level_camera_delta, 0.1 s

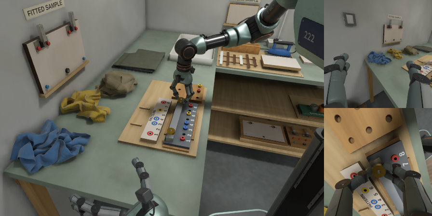R 103 567 833, 0 100 0, 79 0 -61, 23, tips 0 -20 145, 12 20 146, -12 21 146. L -99 406 277, -71 7 70, 70 5 71, 126, tips 0 75 145, 12 -74 147, -12 -74 147. Base. Camera 635, 2 60 80, 100 -3 0

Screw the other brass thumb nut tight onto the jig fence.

R501499500501558500485t500508498i500495499m500495499 L500500500500500500500
